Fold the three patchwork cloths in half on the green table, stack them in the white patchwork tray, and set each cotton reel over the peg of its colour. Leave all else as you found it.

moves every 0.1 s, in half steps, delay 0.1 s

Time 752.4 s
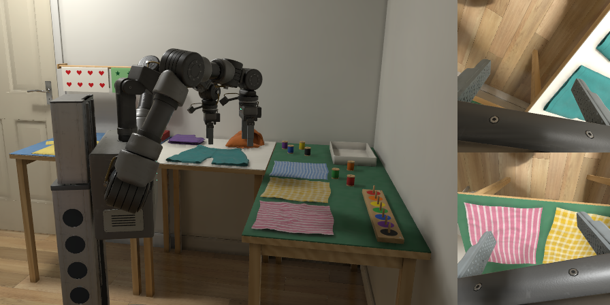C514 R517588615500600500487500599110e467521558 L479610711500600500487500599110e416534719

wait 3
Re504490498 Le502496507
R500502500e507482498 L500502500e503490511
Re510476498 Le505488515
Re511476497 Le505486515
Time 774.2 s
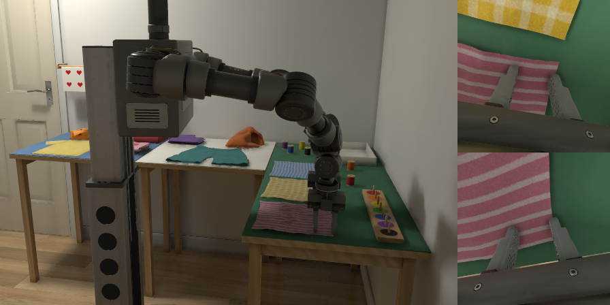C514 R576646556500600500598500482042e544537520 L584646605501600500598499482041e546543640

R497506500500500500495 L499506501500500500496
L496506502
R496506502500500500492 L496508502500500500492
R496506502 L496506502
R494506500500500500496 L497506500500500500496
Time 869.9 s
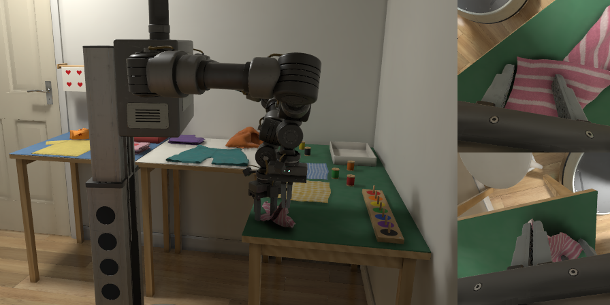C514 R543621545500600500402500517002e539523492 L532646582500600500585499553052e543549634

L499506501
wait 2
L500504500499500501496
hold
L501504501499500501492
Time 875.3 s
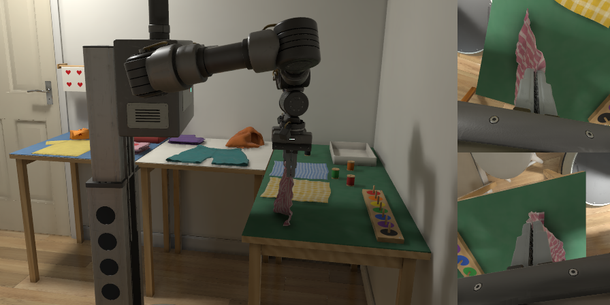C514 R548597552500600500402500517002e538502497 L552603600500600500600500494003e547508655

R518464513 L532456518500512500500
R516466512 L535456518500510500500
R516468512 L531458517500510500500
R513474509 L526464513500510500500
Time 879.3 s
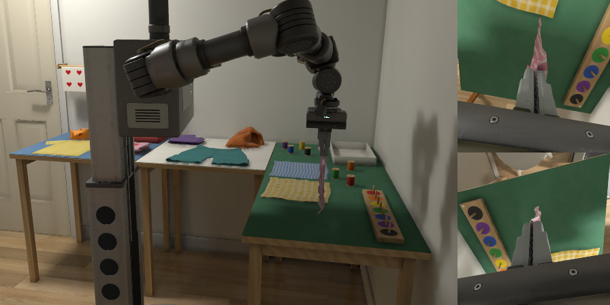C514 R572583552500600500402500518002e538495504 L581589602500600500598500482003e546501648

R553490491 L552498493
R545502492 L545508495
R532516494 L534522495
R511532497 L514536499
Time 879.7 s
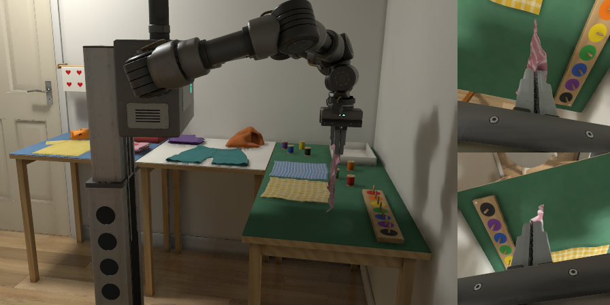C514 R583582550500600500402500518002e540496510 L591589600499600500599501483003e545505637

R492542500 L493544502
R475546504 L476548506e507518528
R468544506 L468546506e506512532
R465542506 L465542506
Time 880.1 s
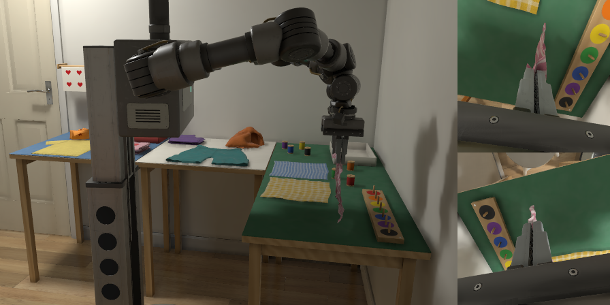C514 R581590550500600500402500518002e541501508 L590598600500600500599500483003e547509640

R462542506 L464540508
R462540506e502516491 L463538505
R461538505 L465536506
R461538505 L462536506
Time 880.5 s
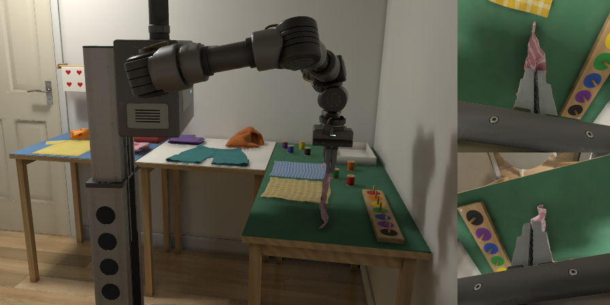C514 R574598552501600500402501518002e541505506 L583605601500600500599500483003e548512646

R459538507 L461536508
R459538507 L462534506
R459540507 L465536506
R462538506 L465536506
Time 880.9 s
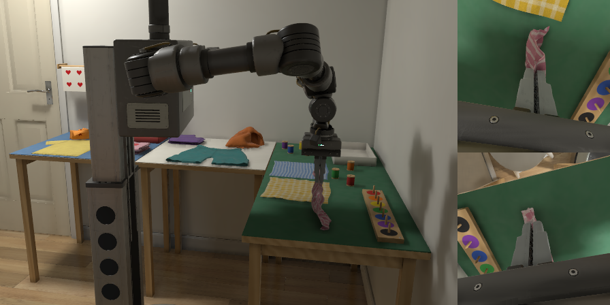C514 R567606553501600500402501518002e542510504 L576612603500600500599500483003e548516650

R461540505 L463536505
R461538505 L462536506
R459538507 L462536506
R461538508 L464536508
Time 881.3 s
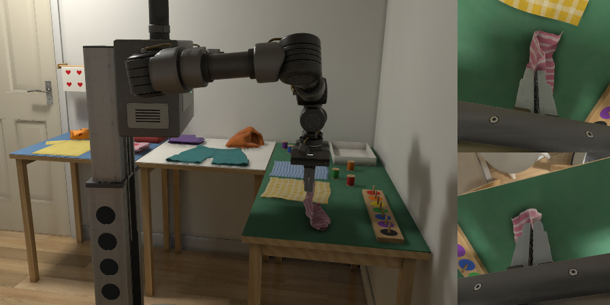C514 R559613554501600500402501518002e542515503 L569619604500600500599500483003e549521653

R461538508 L464536508
R462538506 L465536506
R461540505 L463536505
R461540505e503524508 L462536506
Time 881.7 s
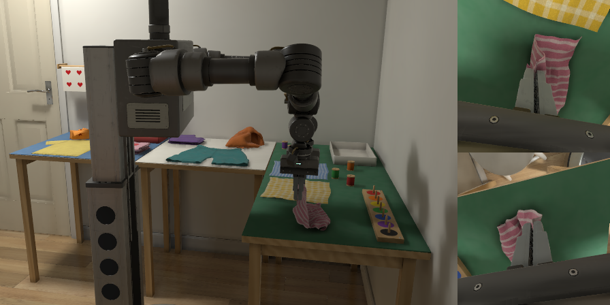C514 R552620556500600500402500518002e543521504 L563626605500600500599500483003e549526655

R459540507e504524514 L462536506
R459538507e502528513 L462538506
R459538507 L462536506
R459536507 L461536508e498522509
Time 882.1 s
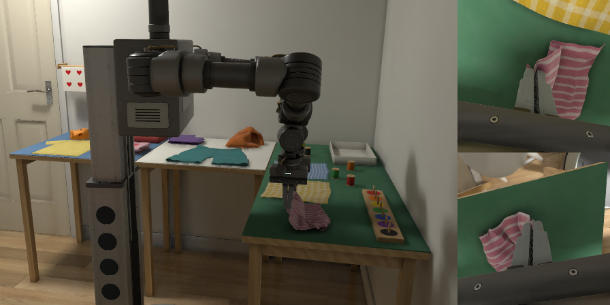C514 R544628557500600500402500518002e543527506 L556633606500600500599500483003e548531657

R459536507 L459534507
R456534507 L459530507499500501500
R455532508 L462524506
R454532507 L468520506
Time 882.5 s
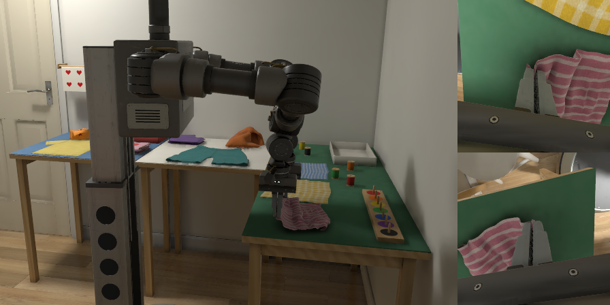C514 R537635558500600500402500518002e543533508 L548639607499600500599501483003e548536658

R454532507 L472518504
R454530507 L473516503
R455530508 L475514504
R465524506 L478512504
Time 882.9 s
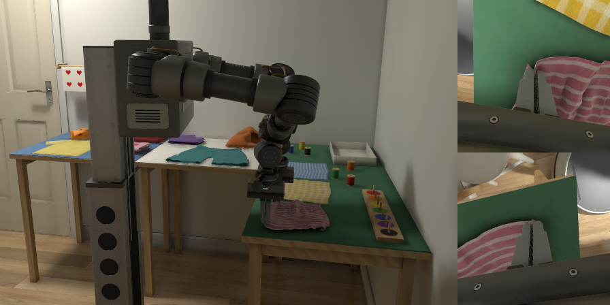C514 R528641560500600500402500518002e543540511 L543643608499600500599501483003e547539659

R473518503499500501500 L483510504
R485508502
hold
hold
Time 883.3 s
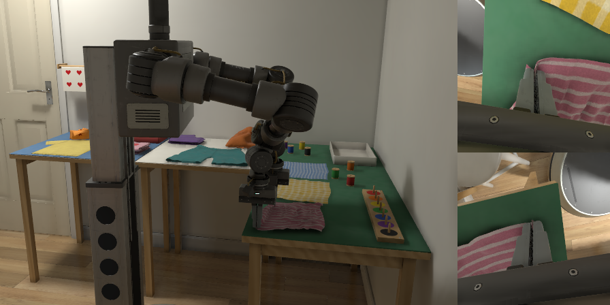C514 R523644561500600499402500518002e542543513 L540645609499600500599501483003e547540659

hold
R500502500 L500504500501502499500
R499506499501498499500 L500510500
L500510500
L500506500501500499511
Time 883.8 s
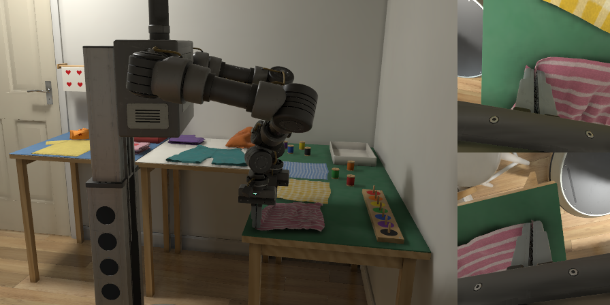C514 R523644561501600500402501517002e542543512 L540646609500600500598500482003e547541658

R496504499 L496502502
R494504500500500503512 L490502502500500500517
R490504502 L487502502
R487504502501500501520 L487502502500500500508
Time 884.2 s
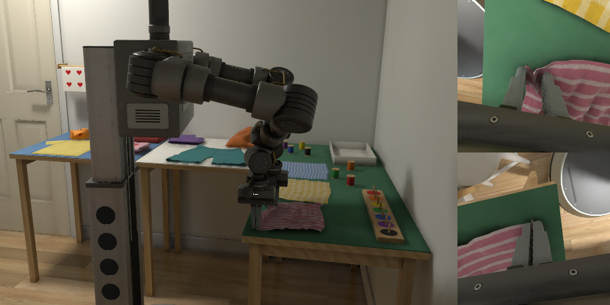C514 R522645561500600500402500517011e542544512 L539646609500600500598500482022e547541658

R487500502500500500500 L486502504
R489498501500500500508 L489502503500500500508
R492496500e501494511 L487500502
R490498502500500500512 L490502502500500500508
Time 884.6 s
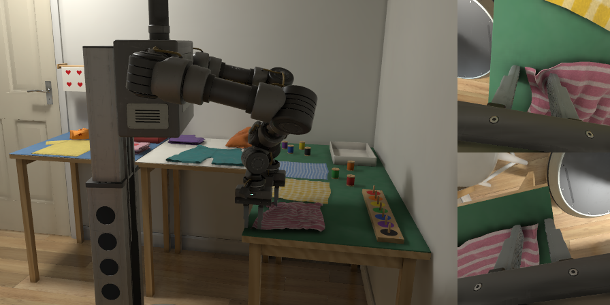C514 R520645561500600500402500517030e542544513 L537646610501600500598499482038e547542659

R490496502 L487500502
R490496502500500500512 L489500501500500500508
R490494502 L489500501
R490494502 L490502502
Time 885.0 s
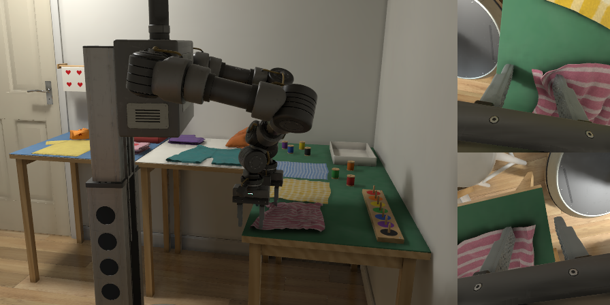C514 R518644561500600500402500517054e542543514 L535646610501600500598499482054e547542659

hold
hold
hold
hold
R501488501 L499484501e504480498
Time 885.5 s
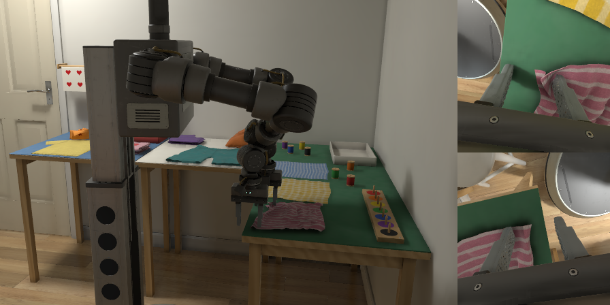C514 R518644562500600500402500517054e542543515 L534646610501600500598499482054e547543659

R501472501 L500466503500500503500
R506454502 L504444501
R510446501 L507434501
R523442501 L517430499
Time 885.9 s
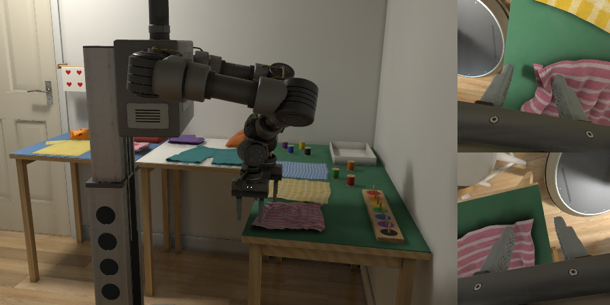C514 R519636562500600500401500517054e543537515 L534637610500600500598500482054e548535660

R533444502 L527434500
R548450503 L540442498
R557458502 L547452496
R565462502e501454487 L551460494
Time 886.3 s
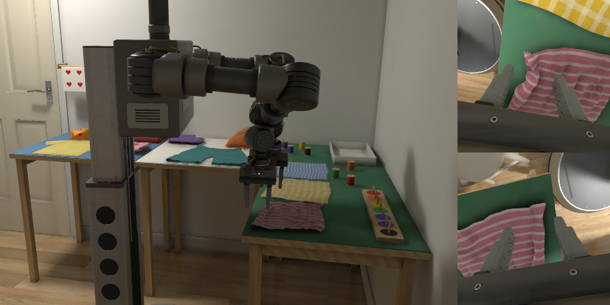C514 R527627562500600500402500517054e544528512 L541626610500600500598500482054e548526662

R565464502 L551464494
R565464502 L549466496e500466500
R562464502 L548466497e498468493
R565462502 L548466494e500468497
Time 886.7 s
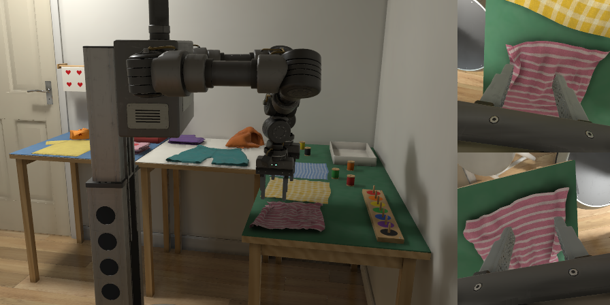C514 R539620562500600500402500517054e544520510 L550619609500600500598500482054e548519662

R562464502 L547468496e498476496
R554470502 L539472495e500480494
R536482502 L528482498e500486494
R520488502 L515488498500500500500
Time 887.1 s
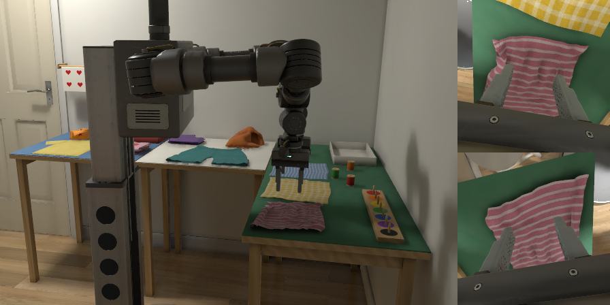C514 R549614563500600500402500517054e543516509 L557614608499600500598501482054e548516661

hold
hold
hold
R499512501 L497512500
R497528503 L494528500
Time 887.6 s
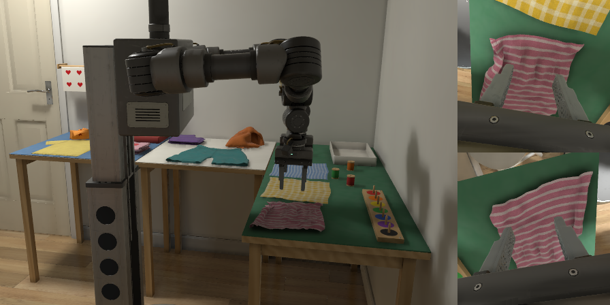C514 R550613563500600500402500517054e543515510 L559613608499600500598501482054e548515660

R495546503 L493546499
R495556503500502500500 L491556498
R492562503 L489564498
R492564503500502500503 L489566498500500500503
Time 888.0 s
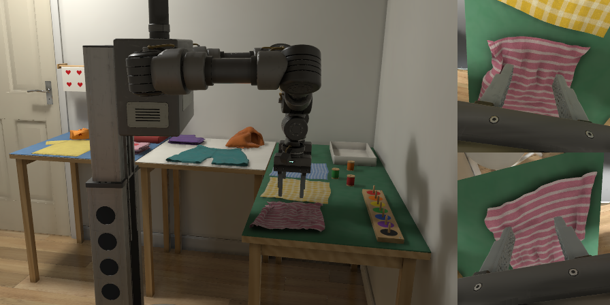C514 R550621563500600500402500518054e544521511 L558621608499600500598501482054e548521659

R493564505 L489564498
R493566505 L489564498
R495564503 L493564499e498544487
R496562502e498542514 L494562500e497542489
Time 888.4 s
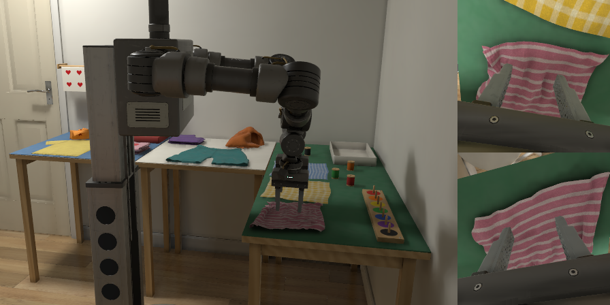C514 R548635564500600500402500518057e544533514 L555635607499600500598501482057e548532657

R497552500 L497550500e497534492
R500536500 L497536500e497526495
R499520501 L500520500
R500506500
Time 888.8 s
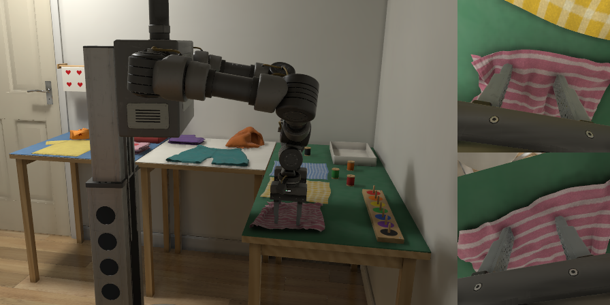C514 R548643564500600500402500518057e543538515 L555643608499600500598501482057e548537656

R500500500
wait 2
L500500500
R500502500 L500502500
R500504500 L500504500
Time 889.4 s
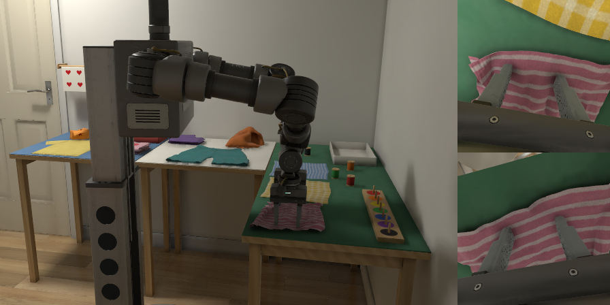C514 R548644564500600500402500518057e543539515 L555644607499600500598501482057e548538655

R500506500 L500506500
R500506500 L500506500
R500506500 L500506500
R499506499 L500506500
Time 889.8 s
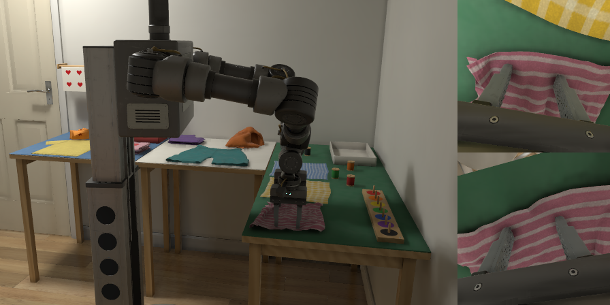C514 R548645564500600500402500518057e543539516 L555646607499600500598501482057e547539655

R497506500 L497506500
R500506500499500499497 L497506500500500500497
R500506500500500500508
R500506500500500500500
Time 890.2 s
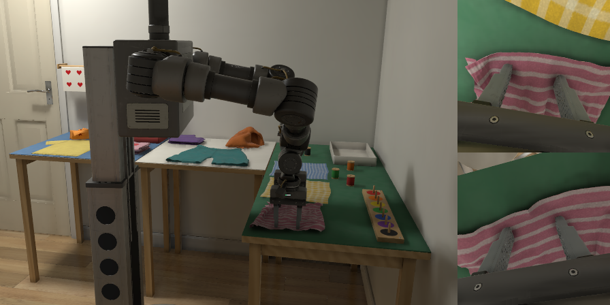C514 R548646564500600500402500518057e543540516 L555646607500600500598500482055e547539655

hold
R500506500500500500496 L500506500500500500497
hold
R500504500
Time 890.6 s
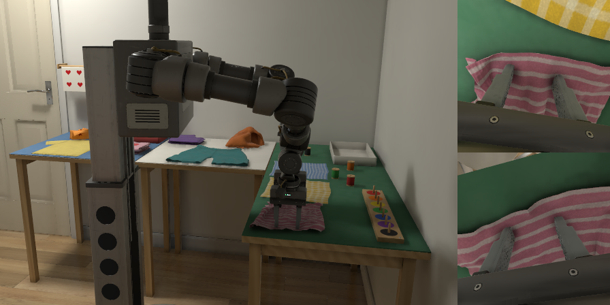C514 R548646564500600500402500518052e543540516 L555646607500600500598500482052e547539655

hold
R500506500500500500495 L500506500499498501495
hold
R500504500 L499504501500500500500
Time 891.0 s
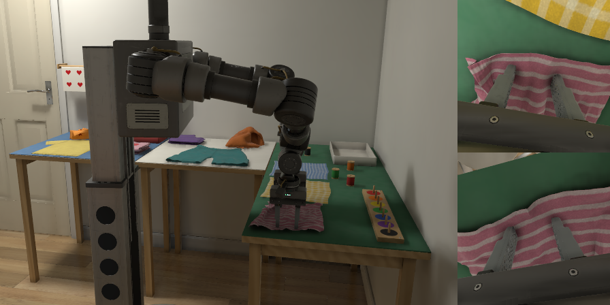C514 R548646564500600500402500518048e543540516 L555646607500600500598500483048e547539655

hold
R501504499500500500496 L499506501500500500496
hold
hold
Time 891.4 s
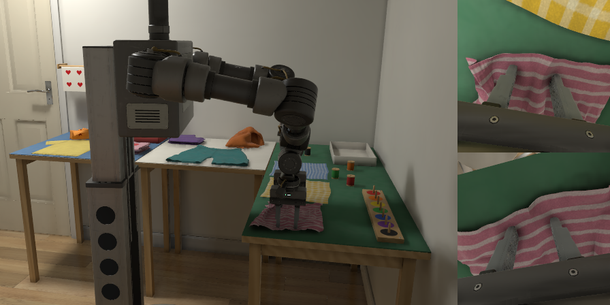C514 R548646564500600500402500518044e543540516 L555646607500600500598500482044e547539655

R500506500
R501506499500500500495 L500506500500500500495
hold
hold
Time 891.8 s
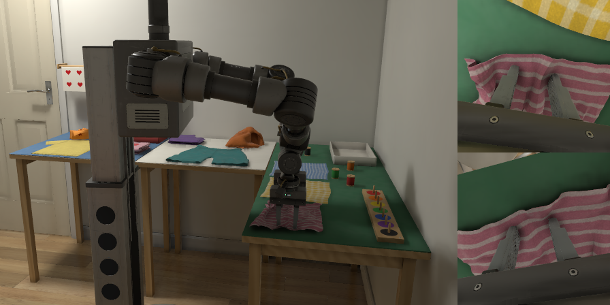C514 R548646565500600500402500518040e543540516 L555646607500600500598500483040e547539655

R501504499
R501506499500502500495 L501504501500500500495
hold
L501506501
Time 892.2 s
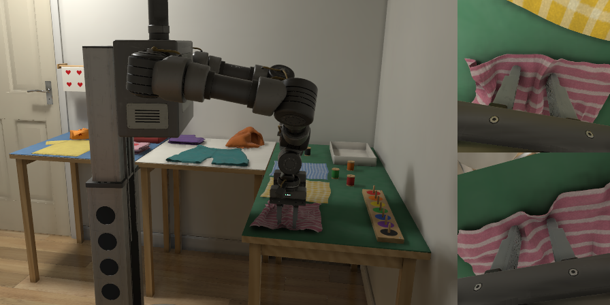C514 R548646564500600500402500518036e543540516 L555646607500600500598500483035e547539655

R501504499
R501504499500500500496 L501506501500500500496
hold
R500506500
hold
R500506500500500500495 L500504500500500500495
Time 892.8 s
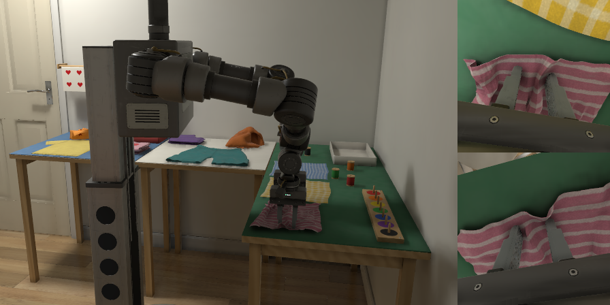C514 R548646564500600500402500518032e543540516 L555646607500600500598500483032e547539655

R501504499
L501506501
R501506499
R501506499500500500495 L501506501500500500495
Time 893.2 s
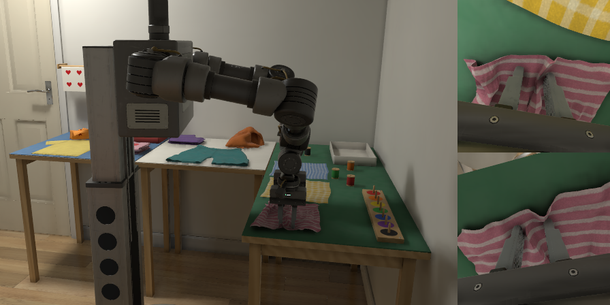C514 R548646564500600500402500518028e543540516 L555646607500600500598500483028e547539655

hold
R501504499
hold
R500506500500500500496 L500506500500500500495
hold
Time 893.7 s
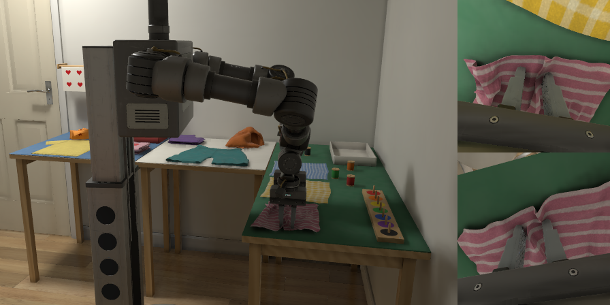C514 R548646564500600500402500518020e543540516 L555646607500600500598500483020e547539655

hold
hold
R500504500499500501495 L500504500500500500496
hold
R501506499 L503506500
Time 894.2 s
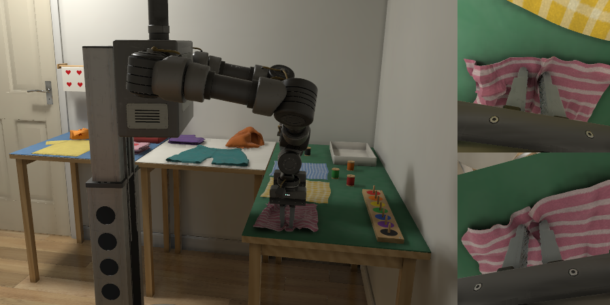C514 R548646564500600500402500518016e543540516 L554646607500600500598500483016e547539655

hold
R501504499500500500495 L501506501500500500495
hold
R501506499
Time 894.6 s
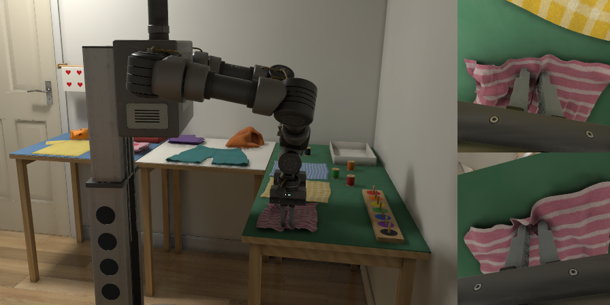C514 R548646564500600500402500518013e543540516 L555646607500600500598500482013e547539655

L500506500
R501506499500500500494 L500504500500500500494
R501504499500500500494 L500506500500500500494
R499506499500500500495
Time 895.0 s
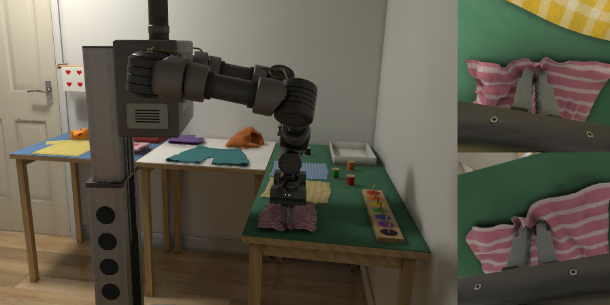C514 R548646564500600500402500518009e543540516 L555646607500600500598500482004e547539655

R499506499500500500495 L501506501500500500495
hold
hold
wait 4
L500504500
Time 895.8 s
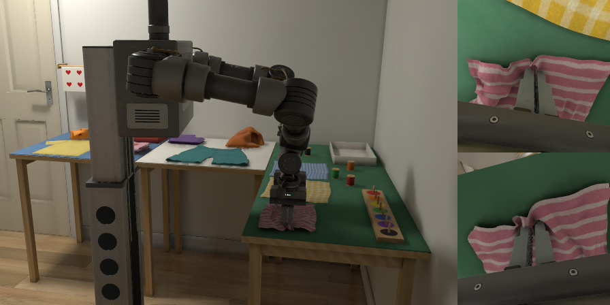C514 R548646564501600500402501518006e543540516 L555646607500600500598500482002e547539655

hold
L501506501
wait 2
R499496499 L500496500
R499484499 L500486500
R501474499 L500474500
R500468497 L500468503
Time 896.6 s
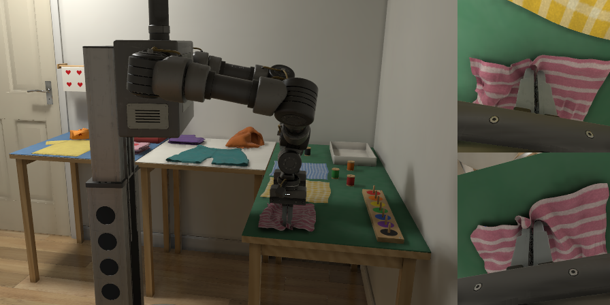C514 R548645564501600500402501518002e543539516 L555645607500600500598500482002e547539656

R498464496 L500464503
R497464497500500503500 L500466503
R500466497 L500466503
R501468496 L502466504
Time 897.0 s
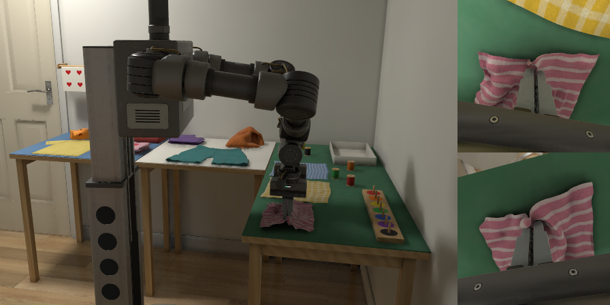C514 R548638564500600500402500518002e544534513 L555638607500600500598500482002e548533657

R498474496 L502472504
R498482496 L500482503
R500490497 L500490503
R500496497
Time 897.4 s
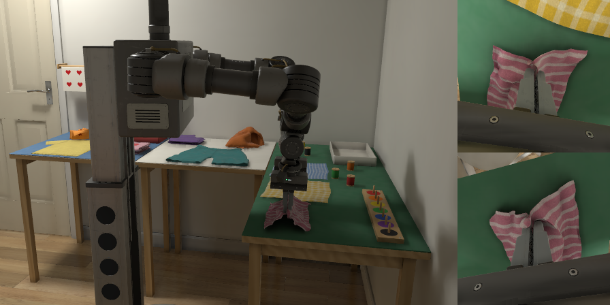C514 R548633564499600500402499518002e544531512 L555633607500600500598500482002e548530658

hold
hold
hold
R499492501 L499492501
R497482503 L496480499
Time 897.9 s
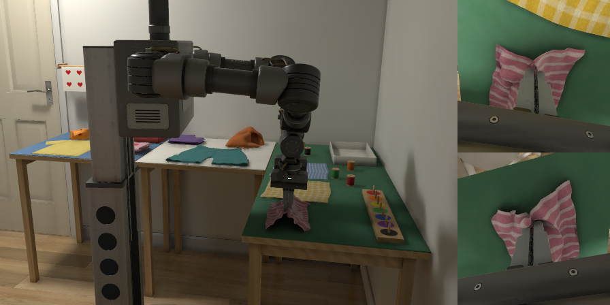C514 R548633564499600500402499518002e544531512 L555633607500600500598500482002e548530658

R495468506499500499500e502468507 L494466498
R490458505e502462504 L491458498
R488452505 L490452499
R485454505 L486454501
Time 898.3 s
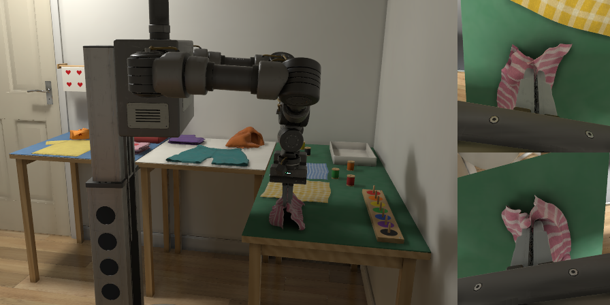C514 R547626565500600500402500518002e544524513 L554626607500600500598500482002e548525659

R483454504 L485454502e499460507
R480456504 L482458502
R475460504 L476460503
R466468505 L469466505
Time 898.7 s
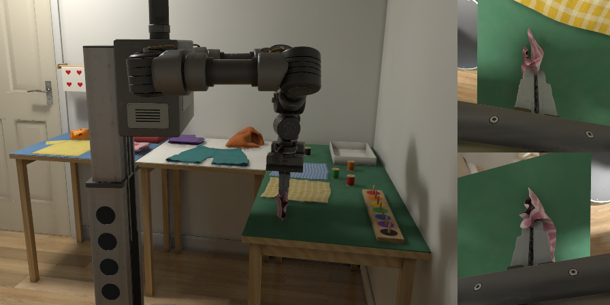C514 R543618566500600500402500518002e544519513 L551618608500600500598500482002e548518661

R459476507 L462476506
R455486508 L455486508
R452494508 L452494508
R454498507 L454498507
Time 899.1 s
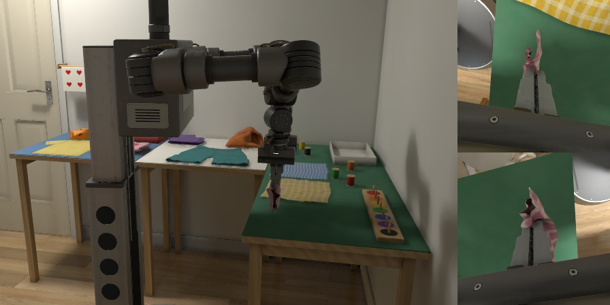C514 R536614567500600500402500518002e544517514 L543614609500600500598500482002e548516662

R459500507 L462500506
R472502504 L472500504
R485502502 L485500502
hold
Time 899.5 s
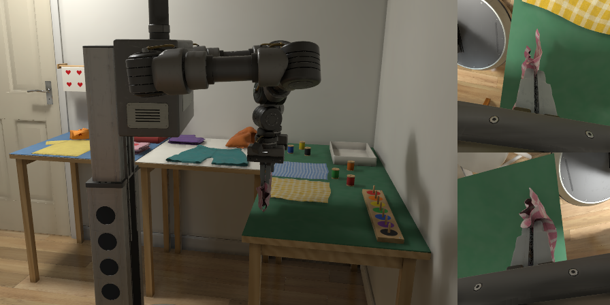C514 R529614568500600500402500518002e544518517 L536613610500600500598500482002e548516662

hold
R500500500
hold
L499500501
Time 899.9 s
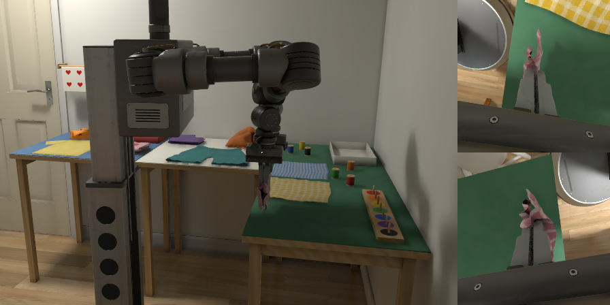C514 R529614568500600500402500518002e544518517 L536613610500600500598500482002e548516662

hold
hold
hold
hold
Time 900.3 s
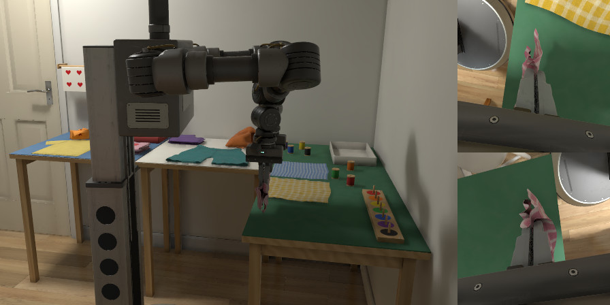C514 R528614568500600500402500518002e544518517 L536614610500600500598500482002e548516663

hold
hold
hold
L500502500
